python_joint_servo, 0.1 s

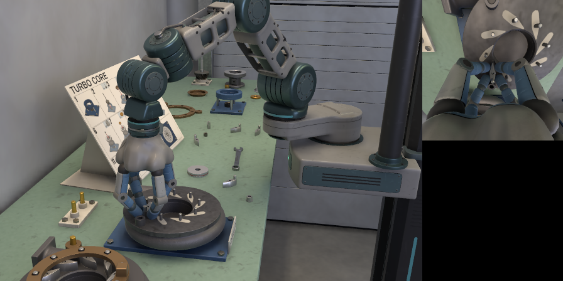R joints -36 -21 36 84 0 60 -80, 445 471 83, 0 0 -100, -73 69 0, 22, tips 0 -21 157, 20 0 157, 0 21 157, -21 0 157. Torso joints 573. Base. Camera 160 1299 555, 17 -92 -35, -98 -19 1
arm.servo_j([-0.623, -0.359, 0.626, 1.466, 0.003, 1.047, -1.403])
arm.gripper.move(0.022)
arm.move_thumb(0.000, -0.021, 0.157)
arm.move_index(0.020, 0.000, 0.157)
arm.move_middle(0.000, 0.021, 0.157)
arm.move_ring(-0.021, 0.000, 0.157)
torso.move(0.573)
base.move(0.000, 0.000, 0.000)

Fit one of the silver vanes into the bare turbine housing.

arm.servo_j([-0.623, -0.358, 0.613, 1.457, 0.003, 1.068, -1.405])
arm.gripper.move(0.023)
arm.move_thumb(0.000, -0.021, 0.156)
arm.move_ring(-0.022, 0.000, 0.157)
